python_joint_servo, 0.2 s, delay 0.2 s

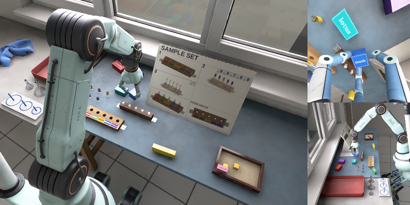R joints -5 19 106 -2 44 71, 448 35 68, -1 0 -100, 42 -91 0, 43, tips 0 -29 147, 26 15 146, -26 15 146. Torso joints 153. Base. Camera -130 -317 830, 57 24 -78, 41 -91 2
arm.servo_j([-0.079, 0.332, 1.848, -0.028, 0.773, 1.237])
arm.gripper.move(0.043)
arm.move_thumb(0.000, -0.029, 0.147)
arm.move_index(0.026, 0.015, 0.146)
arm.move_middle(-0.026, 0.015, 0.146)
torso.move(0.153)
base.move(0.000, 0.000, 0.000)

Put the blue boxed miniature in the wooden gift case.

arm.servo_j([-0.023, 0.229, 1.920, -0.010, 0.798, 1.252])
arm.gripper.move(0.029)
arm.move_thumb(0.000, -0.025, 0.145)
arm.move_index(0.021, 0.012, 0.145)
arm.move_middle(-0.021, 0.012, 0.145)
